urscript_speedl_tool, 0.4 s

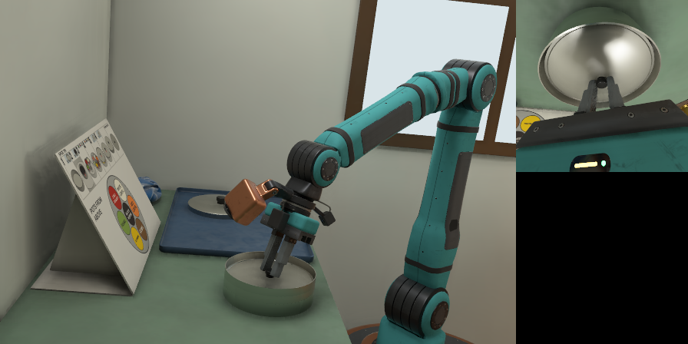R 71 452 1063, -29 93 -24, 65 0 -76, 20. Camera 511, 2 24 97, 100 -10 0

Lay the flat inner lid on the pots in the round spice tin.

speedl(in_tool([0.000, 0.000, 0.001, 0.00, 0.00, 0.00]), a=5)
rq_move(163)
